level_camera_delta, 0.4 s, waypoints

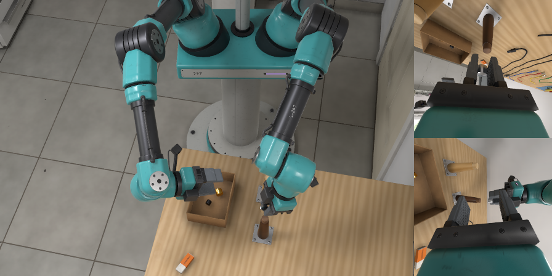R -39 1321 658, 92 34 21, 33 -94 7, 60. L 114 1348 592, -29 95 -6, 21 1 -98, 21. Camera 1526, -4 85 52, 100 4 0

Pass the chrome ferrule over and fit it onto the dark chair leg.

R500500500500500500500 L506531493501500496479
